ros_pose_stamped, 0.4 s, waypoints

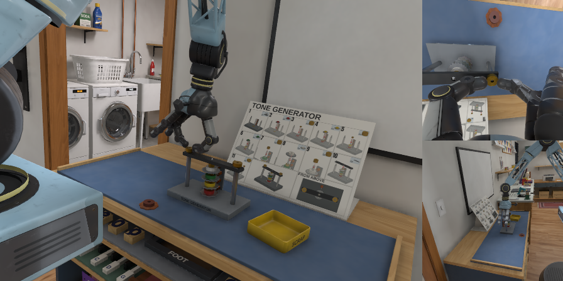R 624 48 149, 1 13 -99, 6 99 13, 18, tips 0 -22 158, 30 118 163, 0 19 161, -30 113 166. Camera -99 -438 411, 84 48 -26, 52 -85 9
pose: {position: {x: 0.6244, y: 0.0484, z: 0.1487}, orientation: {x: 0.031, y: 0.998, z: 0.063, w: 0.001}}
gripper: {position: 0.0176}
thumb: {thumb_x: 0.0000, thumb_y: -0.0223, thumb_z: 0.1582}
index: {index_x: 0.0303, index_y: 0.1178, index_z: 0.1631}
middle: {middle_x: 0.0000, middle_y: 0.0185, middle_z: 0.1605}
ring: {ring_x: -0.0303, ring_y: 0.1133, ring_z: 0.1660}

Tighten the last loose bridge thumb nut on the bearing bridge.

pose: {position: {x: 0.6251, y: 0.0479, z: 0.1485}, orientation: {x: 0.380, y: 0.923, z: 0.057, w: 0.026}}
gripper: {position: 0.0026}
thumb: {thumb_x: 0.0000, thumb_y: -0.0122, thumb_z: 0.1532}
index: {index_x: 0.0303, index_y: 0.1131, index_z: 0.1663}
middle: {middle_x: 0.0000, middle_y: 0.0011, middle_z: 0.1511}
ring: {ring_x: -0.0303, ring_y: 0.1112, ring_z: 0.1678}
